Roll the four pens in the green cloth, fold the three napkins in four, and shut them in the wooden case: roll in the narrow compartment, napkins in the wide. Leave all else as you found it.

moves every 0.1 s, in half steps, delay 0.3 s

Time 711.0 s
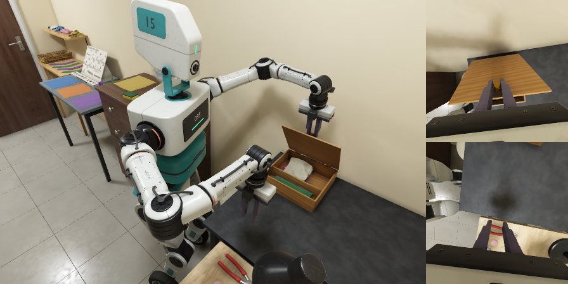C535 R530675382500600500577500436031e471611336 L609651473517597518573500432021e559590525

L491506491
hold
hold
hold
L495504493
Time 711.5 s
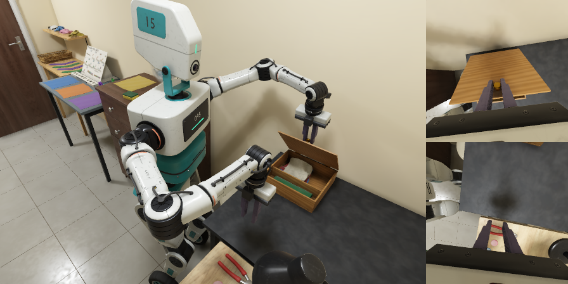C535 R530675382500600500577501436031e471611336 L605655468517597518573500432021e560591523

L489510489
L484516484
L482520482
L480524480
L478528478
L478532478
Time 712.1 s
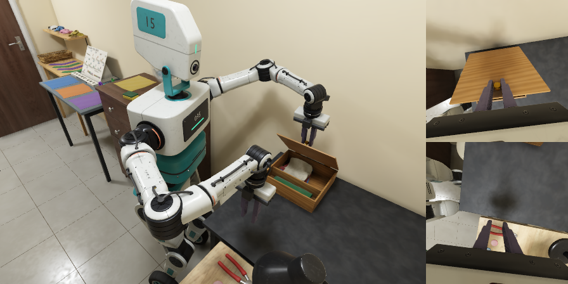C535 R530675382500600500577500436031e471611336 L603657466517597518573500432021e560592522

L476536477
L477540475e504512480
L476544477e502508482
L478546478
L480548480
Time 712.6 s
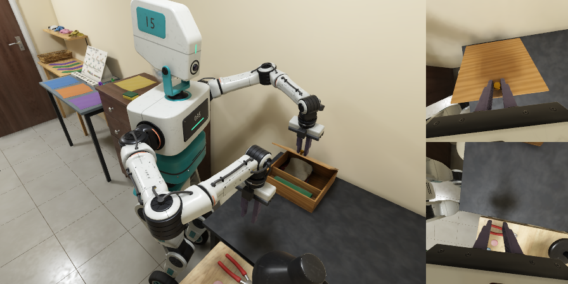C535 R530675382500600500577500436031e471611336 L598665460517597518573500432021e561595519

L482548482
L484548484
L485546486
L489540489
L491532491
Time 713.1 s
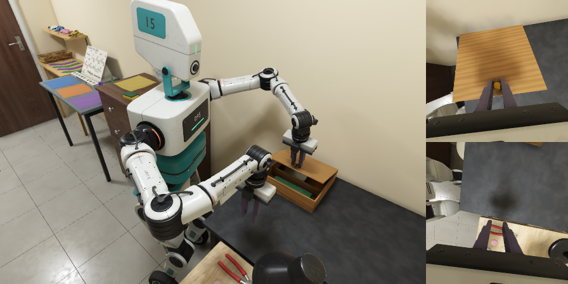C535 R530675382500600500577500436031e471612336 L593678454517597518573500432021e563599514

L493528493
L494522495
L496518496
L496514498
L498510498
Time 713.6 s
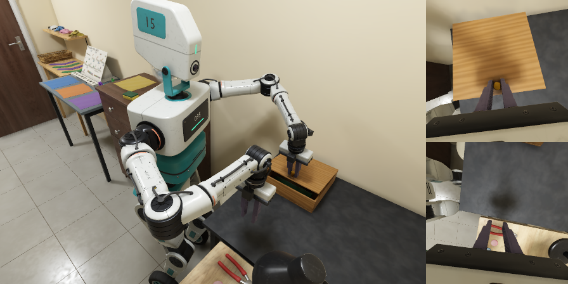C535 R530675382500600500577500436031e471612336 L590689452517597518573500432021e563605511

hold
hold
hold
hold
hold
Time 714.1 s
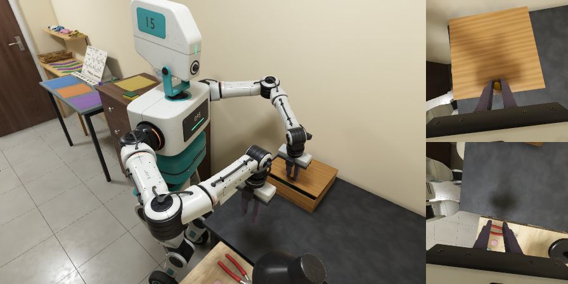C535 R530675382500600500577500436031e471612336 L589693451517597518573500432021e564607510

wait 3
L498500498
L498504498
L498506498
L498504498
L498504498
L498504498
L498504498
L498504498
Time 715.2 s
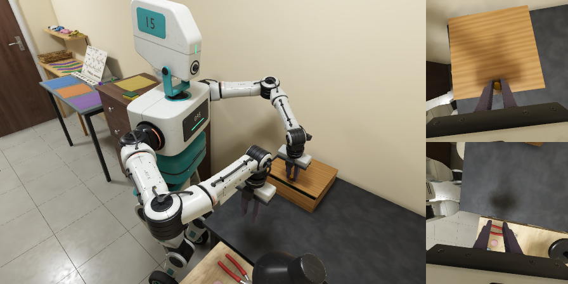C535 R530675382500600500577500436031e471612336 L589694451517597518573500432021e564607510

L498504498e500498498
L498504498e500498498
L498504498e500500498
L498506498e498498496
L498504498e500502500
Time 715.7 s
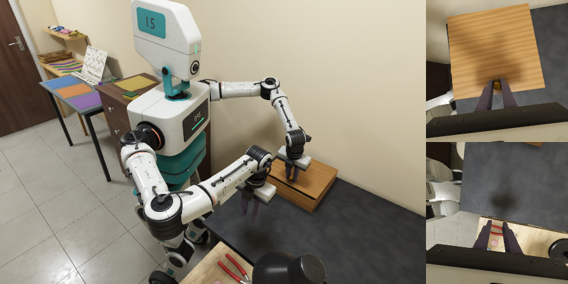C535 R530675382500600500577500436031e471611336 L589695451517597518573500432021e564608509

L498502498e500504500
L498504498e500502498
hold
L500504500
hold
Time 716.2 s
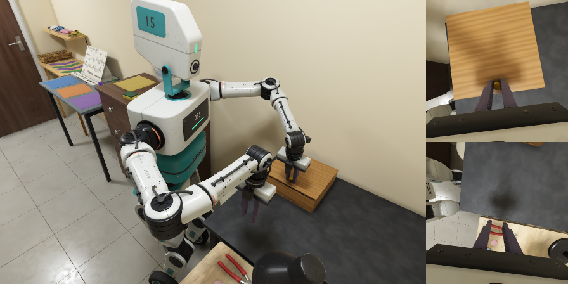C535 R530674382500600500577500436031e471611336 L589697451517597518573500432021e564608509

L500504500
L500506498
L498506498
L500504500
L500508500
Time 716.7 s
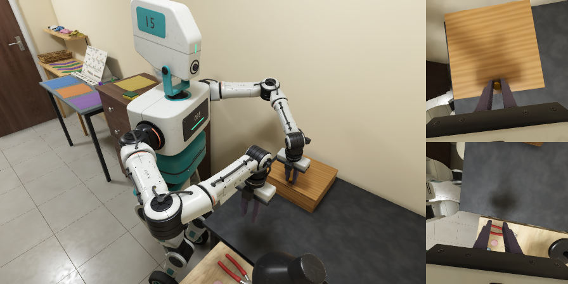C535 R530675382500600500577500436031e471611336 L589698451517597518573500432021e564609509

hold
L500500500
hold
hold
hold
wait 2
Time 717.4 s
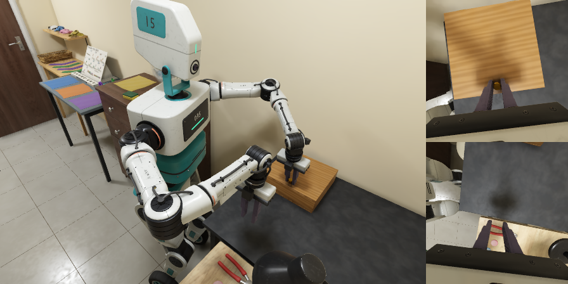C535 R530675382500600500577500436031e471611336 L589698451517597518573500432021e564609509

L500500500500500500510
hold
hold
hold
L500500500500500500515
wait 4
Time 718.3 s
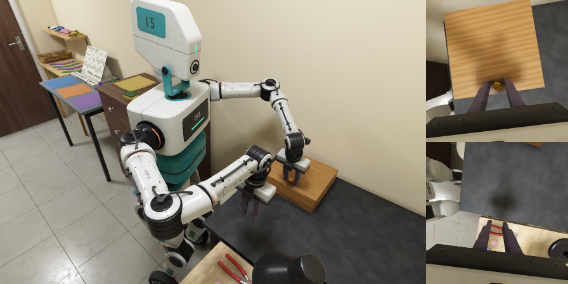C535 R530675382500600500577500436031e471611336 L589698451517597518573500432046e564609509

hold
hold
hold
L500502500
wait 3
L498490498500500500504
L498478498500500502510
L496466496498500502500
L496458496498500502516
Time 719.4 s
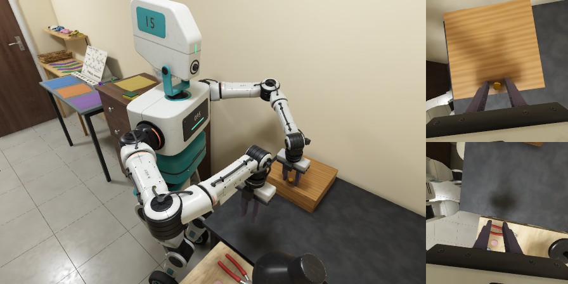C535 R530675382500600500577500436031e471611336 L589699451517597518573500432046e564609509

L491450493498502504500
L483446492495508508503
L471440493493512509500
L459436491493514511503e496468522
L451436491493514511500e494464519
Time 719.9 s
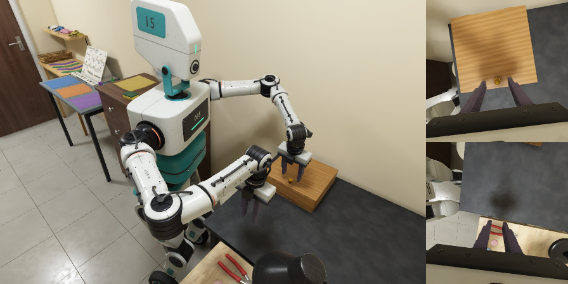C535 R530675382500600500577500436031e471611336 L587688449514598515572500431065e563605510

L449440490493512509500e494470517
L453446493495510508500
L458456495495508508500
L474474497497506506500
hold
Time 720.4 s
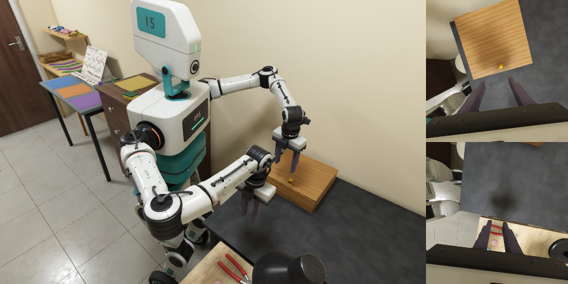C535 R530675382500600500577501436031e471611336 L575671446507600507563501422068e562597516

hold
hold
hold
hold
hold
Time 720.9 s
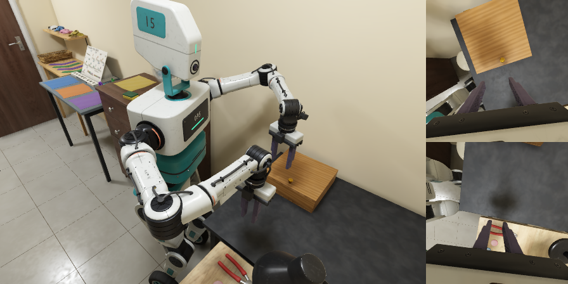C535 R530675382500600500577500436031e471611336 L571666446504600505560501420068e562595517

hold
hold
hold
hold
hold
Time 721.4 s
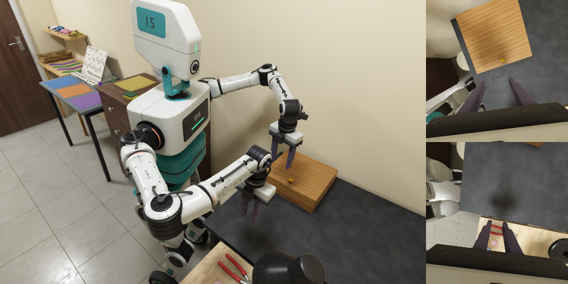C535 R530675382500600500577500436031e471611336 L571666446504600505560501420068e562595517

hold
hold
hold
hold
hold
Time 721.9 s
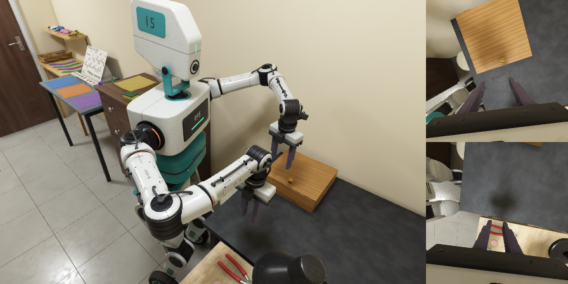C535 R530675382500600500577500436031e471611336 L571666446504600505560501420068e562595517

done
